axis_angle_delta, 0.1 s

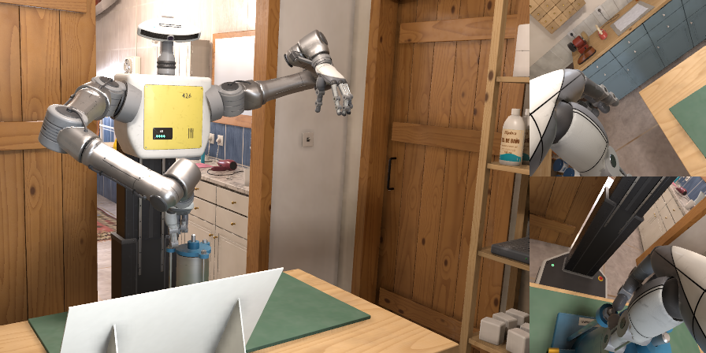R 528 -187 185, 0 1 -100, -92 39 0, 0, tips 18 39 122, 20 61 123, 7 49 67, -11 46 60. L 521 341 553, 0 0 -100, -100 0 0, 104, tips 9 10 133, 25 -112 135, 7 -113 135, -11 -113 131. Base. Camera 1878 -830 626, -81 56 -16, 56 83 4

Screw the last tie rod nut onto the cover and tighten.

right position: -0.2 -0.3 -0.2; rotation: -0.03 -0.01 1.00 21.5; gripper: 0.1; thumb: 0.0 -0.1 0.0; index: 0.0 0.1 0.0; middle: 0.0 0.0 0.0; ring: 0.0 0.0 0.0
left position: 0.0 0.0 0.0; rotation: 0.90 -0.42 -0.11 0.1
base: 0.0 0.0 0.0
